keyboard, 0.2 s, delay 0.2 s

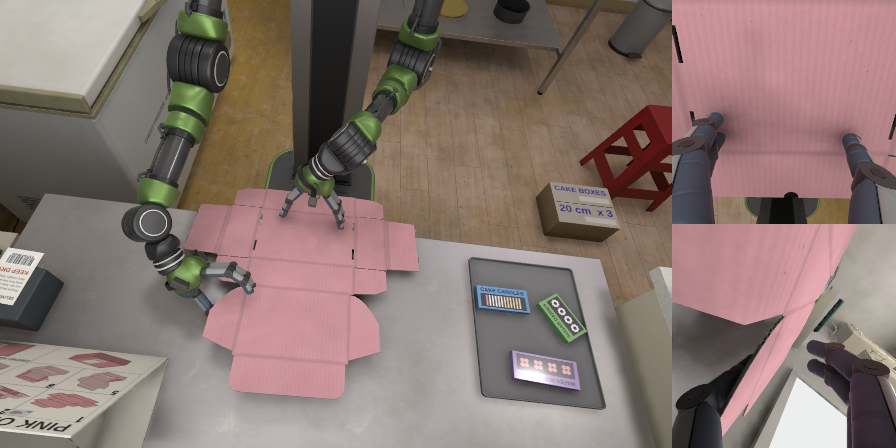R -135 779 281, 91 29 -29, 40 -73 55, 50, tips 0 -35 146, 12 33 147, -12 33 147. L 7 823 516, -1 97 -24, -99 2 14, 126, tips 0 75 146, 12 -73 147, -12 -73 147. Base. Camera 1624, 7 85 52, 100 -8 0

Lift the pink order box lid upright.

R> d1 r5 w3 x1 L> a1 f10 s7 i1
